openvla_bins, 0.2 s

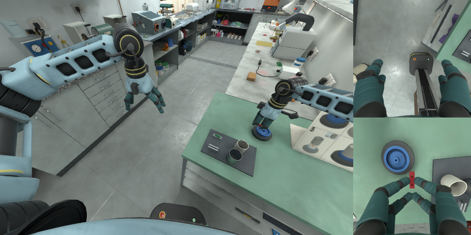R 416 33 597, 0 65 76, -56 63 -54, 6, tips 19 -11 130, 19 11 130, -19 6 130, -19 -6 130. L -121 -46 462, 0 65 76, 99 9 -8, 112, tips 19 66 131, 19 -66 131, -19 -66 131, -19 66 131. Base. Camera 577, 0 -65 -76

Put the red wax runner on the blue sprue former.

147 129 137 128 128 128 0 128 128 128 128 128 128 128 128 128 128 128 128 128 128 128 128 128 128 255 128 128 128 128 128 128 128 128 128 128 128 128 128 128 128
